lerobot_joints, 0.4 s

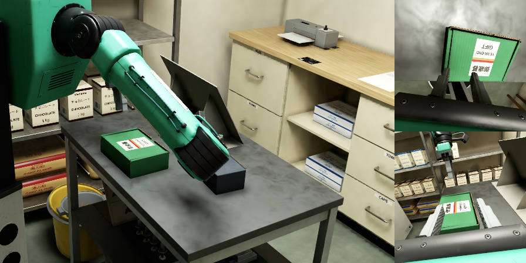R joints -13 62 -25 109 -23 40 -120, 414 -245 1022, 36 93 -10, 93 -36 0, 60. L joints 90 25 -120 106 -91 48 58, 479 30 1007, -9 -24 -97, -35 -90 26, 38. Torso joints 839. Base. Camera -882 -1183 1763, 76 49 -42, 57 -82 6
{"right_j1.pos": -13.2, "right_j2.pos": 61.8, "right_j3.pos": -25.5, "right_j4.pos": 109.0, "right_j5.pos": -22.6, "right_j6.pos": 39.8, "right_j7.pos": -120.1, "right_grip.pos": 55, "left_j1.pos": 90.1, "left_j2.pos": 24.8, "left_j3.pos": -119.8, "left_j4.pos": 106.5, "left_j5.pos": -90.7, "left_j6.pos": 48.2, "left_j7.pos": 58.0, "left_grip.pos": 35, "t1.pos": 838.7, "forward.pos": 0.0, "left.pos": 0.0, "turn_left.pos": 0.0}

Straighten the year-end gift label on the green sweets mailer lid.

{"done": true}
